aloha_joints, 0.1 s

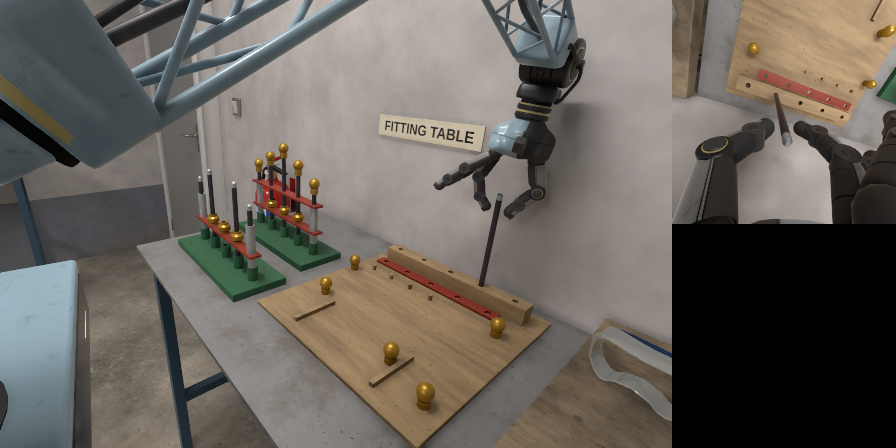R joints -2 53 15 57 -5 73 -103, 905 160 245, -6 11 -99, -42 90 13, 25, tips 0 -25 176, 30 124 157, 0 23 178, -30 122 159. Torso joints 576. Camera 219 -256 466, 52 78 -36, 84 -54 4
[-0.029, 0.928, 0.255, 1.000, -0.085, 1.265, -1.793, 0.17, 0.000, -0.025, 0.176, 0.030, 0.124, 0.157, 0.000, 0.023, 0.178, -0.030, 0.122, 0.159, 0.576]

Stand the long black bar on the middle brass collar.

[-0.027, 0.954, 0.254, 1.033, -0.090, 1.204, -1.795, 0.17, 0.000, -0.025, 0.176, 0.030, 0.124, 0.157, 0.000, 0.023, 0.178, -0.030, 0.126, 0.156, 0.576]
